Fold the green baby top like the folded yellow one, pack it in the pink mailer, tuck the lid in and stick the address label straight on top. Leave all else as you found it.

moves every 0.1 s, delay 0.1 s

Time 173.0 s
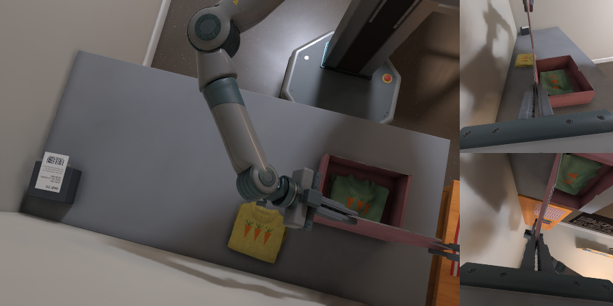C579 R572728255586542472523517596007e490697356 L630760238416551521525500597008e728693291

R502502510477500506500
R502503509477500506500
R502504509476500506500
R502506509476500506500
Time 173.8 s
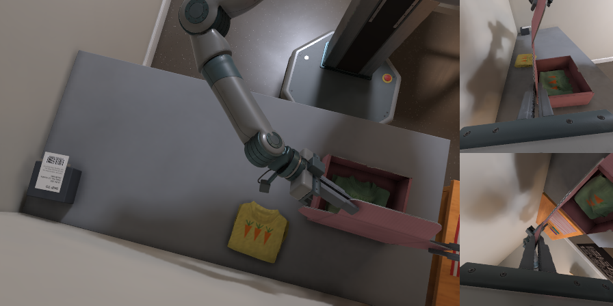C579 R573729261582532452517566573008e484707371 L630760238416551521525500597008e728693291

R500511506476501506500
R500511506476501506500
R500511506476501506500
R501511505476500506500
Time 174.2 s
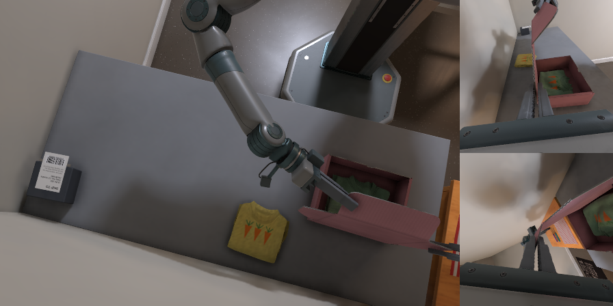C579 R574732263580523444513584552007e484715377 L630760238416551521525500597008e728693291

R501511504476500506500
R500511503477500506500
R500512503477500506500
R500512502477500506500
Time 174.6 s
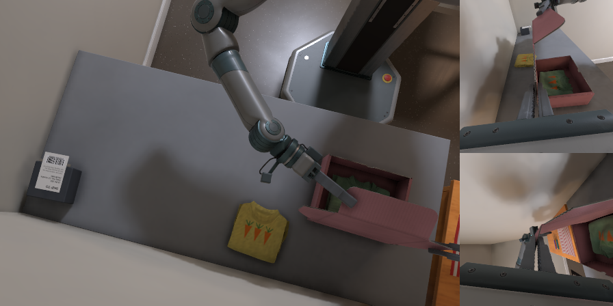C579 R574735264579512439506596528007e488727384 L630760238416551521525500597008e728693291

R500512502476500505500
R500512501476500505500
R500512500477500505500
R499512500477501506500e536535504
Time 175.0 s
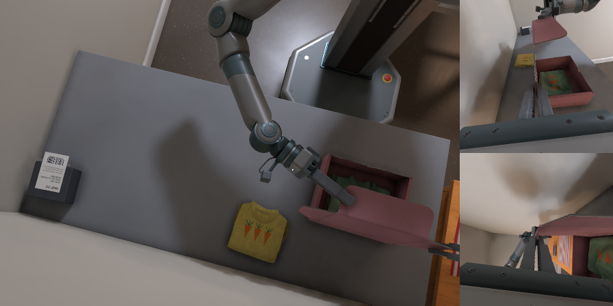C579 R574739264578500438500600501007e498741388 L630760238416551521525500597008e728693291

R499512499477501505500e536532501
R499512499476501505500
R499512498477500505500
R498512497477500506500
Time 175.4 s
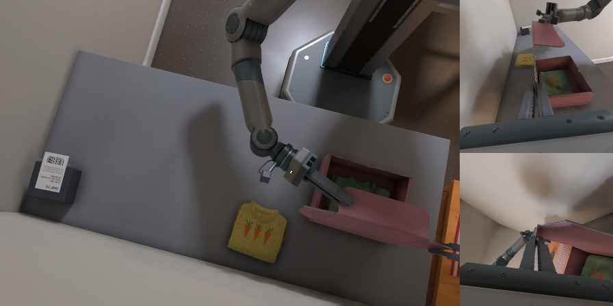C579 R574742264579488439494596473007e510753390 L630760238416551521525500597008e728693291

R498512496478500506500
R498512496478501506500
R498512496479501505500
R498509498485501504500
